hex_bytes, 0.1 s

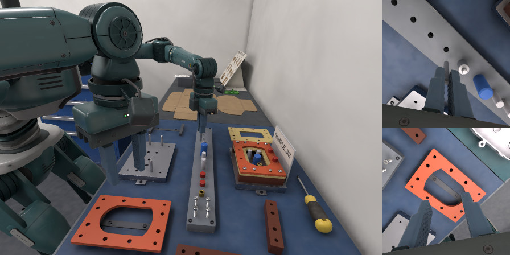R -100 214 273, 0 100 0, -66 0 -75, 40. L 49 311 641, 1 100 1, 43 0 -90, 7. Base. Camera 1202, 2 43 90, 100 -4 0

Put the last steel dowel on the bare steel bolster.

800800800800800800A2B6E88447DC800800800FFF800800800
